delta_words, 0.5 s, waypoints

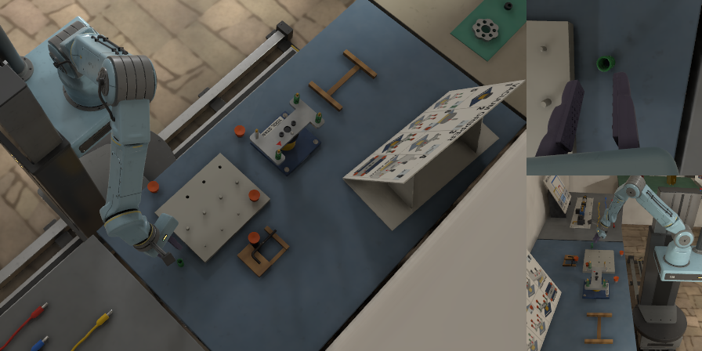R -206 1524 394, 46 85 -26, -51 1 -86, 29. Base. Camera 2387, 2 93 37, 100 -2 0

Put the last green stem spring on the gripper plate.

R right 16 down 30 near 9 tipnear 1 B500500500
